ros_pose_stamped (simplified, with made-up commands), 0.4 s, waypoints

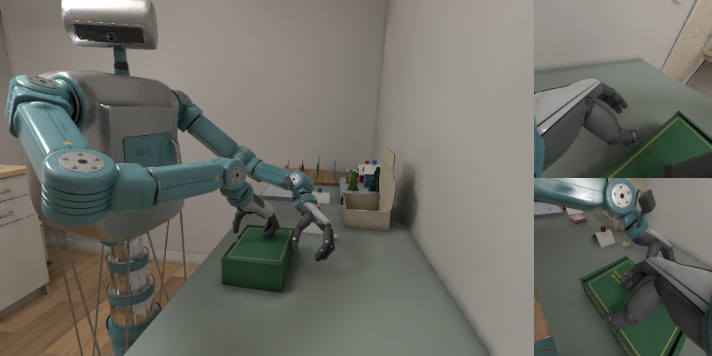R 426 7 93, -36 30 -88, 84 53 -15, 67, tips 15 5 124, 21 88 125, 4 86 124. L 580 1 61, -22 -72 -66, -98 19 12, 47, tips 15 -15 124, 21 -78 125, 4 -78 125. Base. Camera 694 -694 412, -30 93 -23, 95 31 1
right_pose: {position: {x: 0.4257, y: 0.0074, z: 0.0932}, orientation: {x: -0.484, y: -0.841, z: -0.045, w: 0.237}}
right_gripper: {position: 0.0670}
right_thumb: {thumb_x: 0.0147, thumb_y: 0.0049, thumb_z: 0.1241}
right_index: {index_x: 0.0213, index_y: 0.0881, index_z: 0.1252}
right_middle: {middle_x: 0.0043, middle_y: 0.0857, middle_z: 0.1244}
left_pose: {position: {x: 0.5795, y: 0.0008, z: 0.0609}, orientation: {x: 0.598, y: -0.687, z: 0.219, w: 0.350}}
left_gripper: {position: 0.0474}
left_thumb: {thumb_x: 0.0152, thumb_y: -0.0152, thumb_z: 0.1239}
left_index: {index_x: 0.0213, index_y: -0.0776, index_z: 0.1253}
left_middle: {middle_x: 0.0040, middle_y: -0.0777, middle_z: 0.1250}
base: {forward: 0.0000, left: 0.0000, turn_left: 0.000}

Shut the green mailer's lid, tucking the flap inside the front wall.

right_pose: {position: {x: 0.4250, y: 0.0074, z: 0.0868}, orientation: {x: -0.484, y: -0.841, z: -0.041, w: 0.240}}
right_gripper: {position: 0.0702}
right_thumb: {thumb_x: 0.0147, thumb_y: 0.0059, thumb_z: 0.1241}
right_index: {index_x: 0.0213, index_y: 0.0883, index_z: 0.1252}
right_middle: {middle_x: 0.0031, middle_y: 0.0938, middle_z: 0.1264}
left_pose: {position: {x: 0.5799, y: 0.0009, z: 0.0608}, orientation: {x: 0.596, y: -0.689, z: 0.217, w: 0.351}}
left_gripper: {position: 0.0472}
left_thumb: {thumb_x: 0.0152, thumb_y: -0.0148, thumb_z: 0.1239}
left_index: {index_x: 0.0213, index_y: -0.0777, index_z: 0.1253}
base: {forward: -0.0003, left: -0.0003, turn_left: 0.000}
